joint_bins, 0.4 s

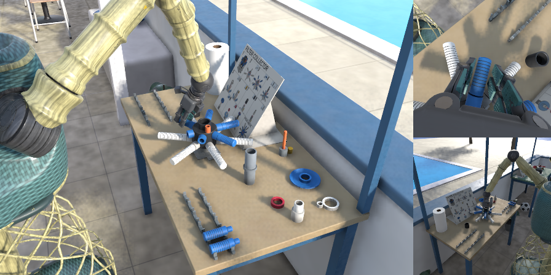R joints 131 1 13 108 33 -32 54, 678 -16 916, -12 45 -89, 97 25 0, 37. Torso joints 672. Base. Camera -62 -1192 1775, 48 67 -57, 80 -60 -2

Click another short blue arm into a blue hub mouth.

143 128 125 132 125 117 132 85 128 128 128 128
